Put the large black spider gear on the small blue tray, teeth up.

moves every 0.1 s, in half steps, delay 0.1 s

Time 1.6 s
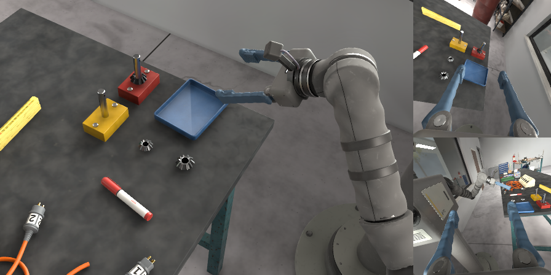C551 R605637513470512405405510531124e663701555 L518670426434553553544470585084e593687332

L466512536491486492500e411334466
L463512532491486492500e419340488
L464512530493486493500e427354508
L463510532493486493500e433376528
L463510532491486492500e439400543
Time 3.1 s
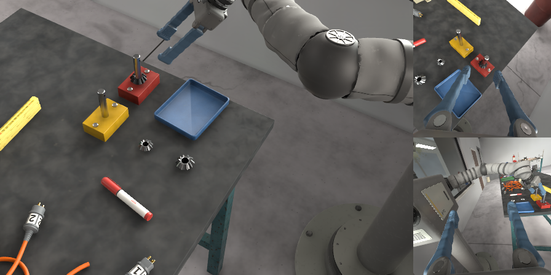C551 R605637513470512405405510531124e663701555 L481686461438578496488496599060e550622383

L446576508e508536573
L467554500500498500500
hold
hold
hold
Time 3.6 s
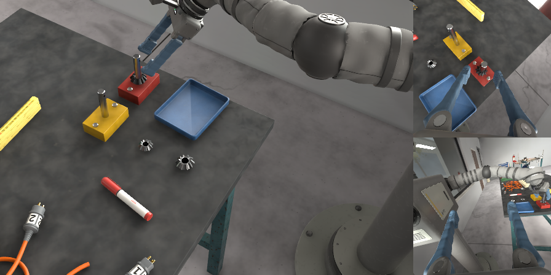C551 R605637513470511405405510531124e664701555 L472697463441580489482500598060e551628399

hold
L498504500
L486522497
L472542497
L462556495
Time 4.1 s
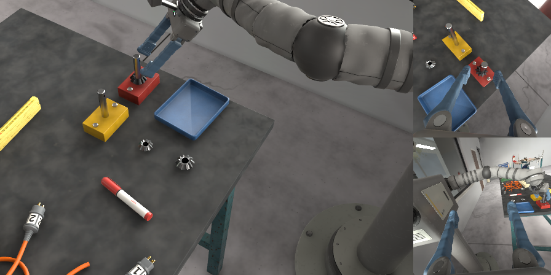C551 R605637513470511405405510531124e664701555 L470699463441580490482500598060e551629399

L462556495
L473544495
L484532497
L494518499
hold
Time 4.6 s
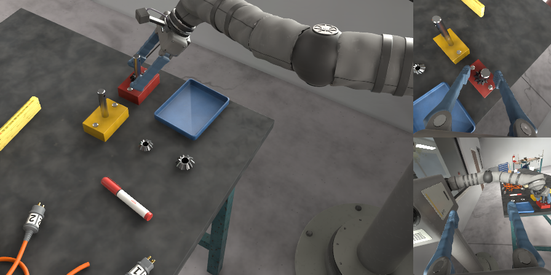C551 R605637513470511405405510531124e664701555 L464709462441580490482500598060e553637404

hold
L500500500500500500468
hold
L500500500
hold
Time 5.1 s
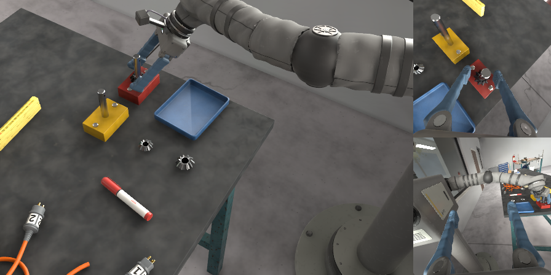C551 R605637513470511405405510531124e664701555 L464709462441580490482500598049e553637404

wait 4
L500490500
L500478500
L500458500
L500440500
L500422500
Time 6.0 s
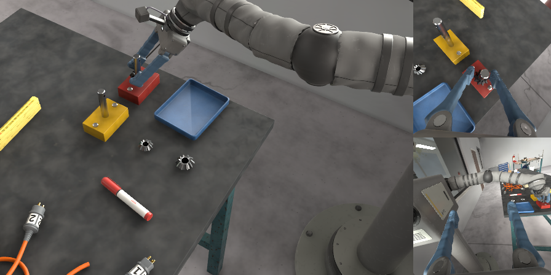C551 R605637513470511405405510531124e664701555 L464707462441580490482500598040e553636404

L500408500
L500406500
L500416500
L500444500
L500470500
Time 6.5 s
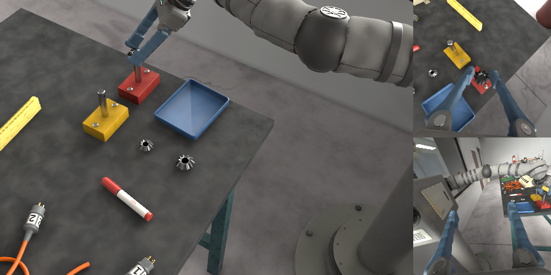C551 R605637513470511405405510531124e664701555 L464689462441580490482500598040e552625402

hold
L500498500
hold
hold
L527500487
L554500472
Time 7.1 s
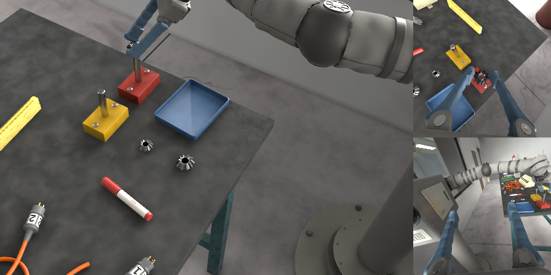C551 R605637513470511405405510531124e664701555 L464685462441580490482500598040e552623402

L586504456
L600514446
L607534446
L603552445
L593574451
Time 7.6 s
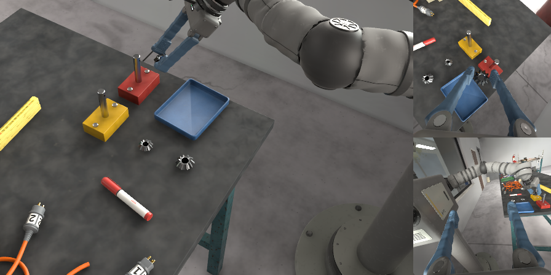C551 R605637513470511405405510531124e664701555 L482688453440579490483499599040e551619385

L579590459e499520461
L563598470e499520484
L545594478
L527582487
L514570491
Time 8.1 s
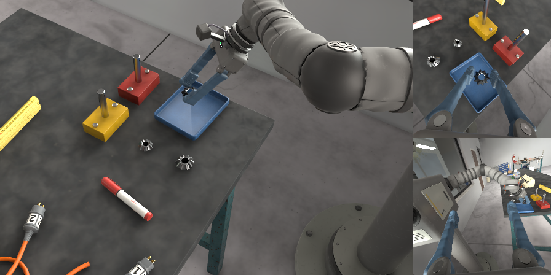C551 R605637513470511405405510531124e664701555 L497706446440580490482500598040e550622376

L507552497
L502536498
hold
L500508500
hold
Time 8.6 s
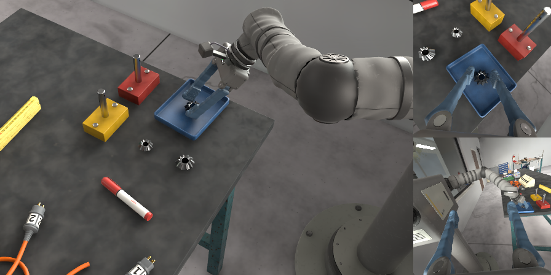C551 R605637513470511405405510531124e664701555 L498716445441580490482500598040e550629377

hold
hold
L500500500500500500524
hold
hold
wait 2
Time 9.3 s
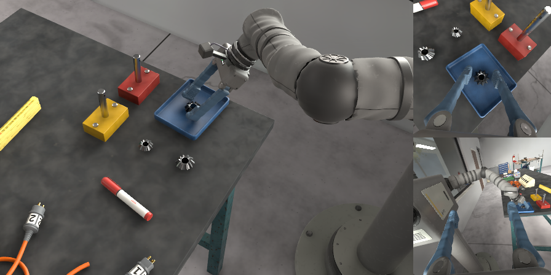C551 R605637513470511405405510531124e664701555 L498716445441580490482500598062e550629377

hold
L502494500
L512470502
L526442503
L542416506
L551402508
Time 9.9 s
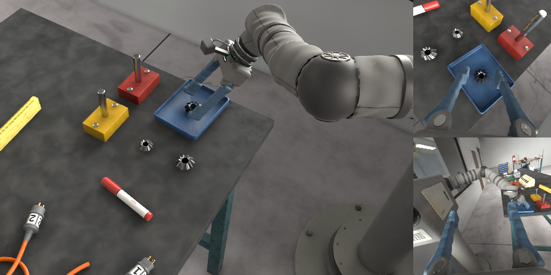C551 R605637513470511405405510531124e664701555 L500712445441580490482500598064e550626376

L559398512
L565400513
L563406512
L557418509e513434509
L537444507
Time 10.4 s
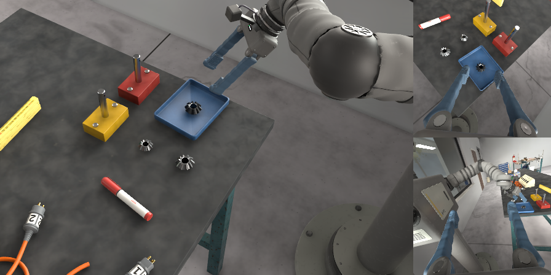C551 R605637513470511405405510531124e664701555 L512692447440580490483499598064e552612375

L520472504
hold
hold
hold
hold
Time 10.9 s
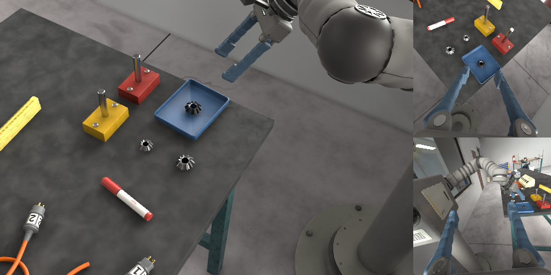C551 R605637513470511405405510531124e664701555 L516685448441580490482500598064e553606376

hold
hold
hold
hold
hold
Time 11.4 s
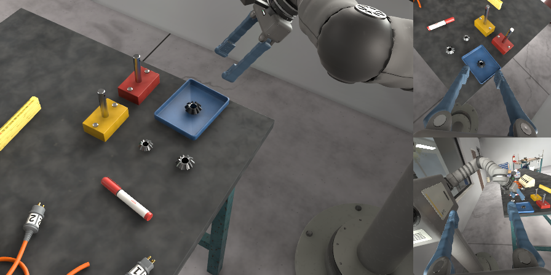C551 R605637513470511405405510531124e664701555 L516685448441580490482500598064e553606376

done
